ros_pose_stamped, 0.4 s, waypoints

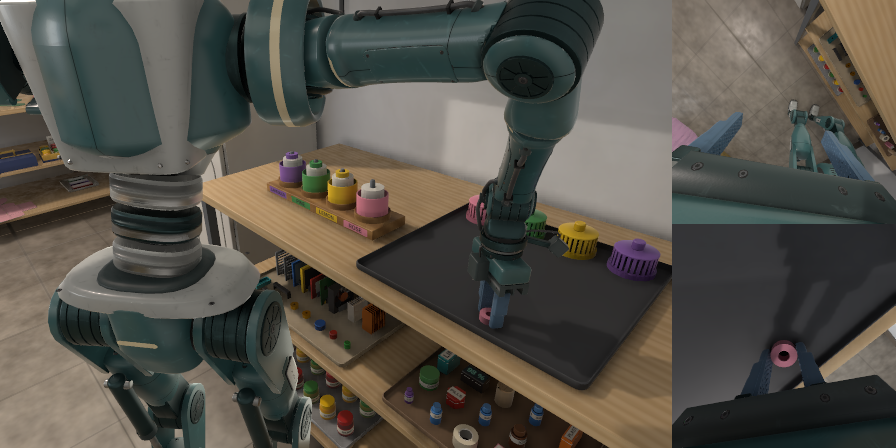R 67 -528 18, -1 0 -100, -96 -29 1, 34. L 302 284 257, 0 0 -100, 0 -100 0, 110. Base. Camera -576 -379 502, 88 16 -45, 16 -99 -2
right_pose: {position: {x: 0.0666, y: -0.5276, z: 0.0184}, orientation: {x: 0.804, y: -0.595, z: -0.005, w: 0.002}}
right_gripper: {position: 0.0337}
left_pose: {position: {x: 0.3022, y: 0.2844, z: 0.2570}, orientation: {x: 1.000, y: 0.000, z: 0.000, w: 0.000}}
left_gripper: {position: 0.1100}
base: {forward: 0.0000, left: 0.0000, turn_left: 0.000}

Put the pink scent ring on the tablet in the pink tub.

right_pose: {position: {x: 0.0689, y: -0.5261, z: 0.0294}, orientation: {x: 0.804, y: -0.595, z: -0.004, w: 0.002}}
right_gripper: {position: 0.0274}
left_pose: {position: {x: 0.3021, y: 0.2844, z: 0.2570}, orientation: {x: 1.000, y: 0.000, z: 0.000, w: 0.000}}
base: {forward: -0.0001, left: 0.0000, turn_left: 0.000}
